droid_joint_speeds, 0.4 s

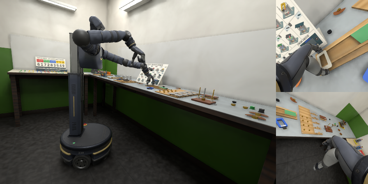R joints 76 90 -60 124 74 -76 44, 455 -395 1038, 0 0 -100, 99 -14 0, 61, tips 15 -6 125, 15 97 126, 6 43 74, -10 41 66, -21 39 60. L joints 74 8 -85 67 36 -87 92, 663 36 843, 1 0 -100, -86 -51 -1, 71, tips 15 -7 125, 24 -93 125, 7 -93 125, -10 -41 58, -22 -41 52. Torso joints 653. Base. Camera 318 -1357 1025, 15 97 -19, 99 -14 8

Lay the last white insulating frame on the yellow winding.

[0.00, -0.01, 0.00, -0.01, 0.00, -0.01, 0.00, 0.36, 0.000, 0.000, 0.000, 0.000, 0.000, 0.000, 0.000, 0.000, 0.000, 0.000, 0.000, 0.000, 0.000, 0.000, 0.000, 0.20, 0.04, 0.07, 0.11, 0.16, -0.17, -0.07, 0.41, 0.001, -0.004, 0.000, 0.000, 0.000, 0.000, 0.000, 0.000, 0.000, -0.002, -0.002, -0.003, -0.001, -0.003, -0.002, -0.001, 0.000, 0.000, 0.000]
